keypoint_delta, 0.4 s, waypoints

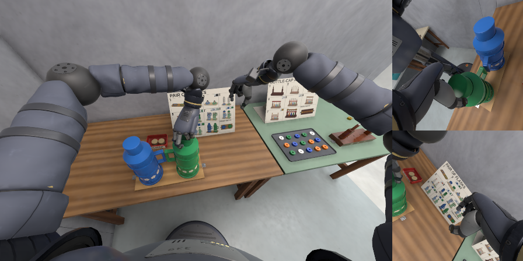R 166 325 435, 0 100 0, -53 0 85, 27, tips 15 17 124, 15 76 125, 7 43 74, -10 40 66, -21 39 59. L -45 410 323, 4 99 9, 45 -10 89, 63, tips 15 -8 124, 24 -85 125, 6 -86 125, -10 -43 56, -22 -42 51. Base. Camera 1481, 0 76 66, 100 0 0

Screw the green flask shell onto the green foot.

R499500500503500496499500504t500500500i500500500m500500500r500500500l499500499 L510499500409499509551500492t500504500i500497500m500497500r500503507l501502506 B500500500
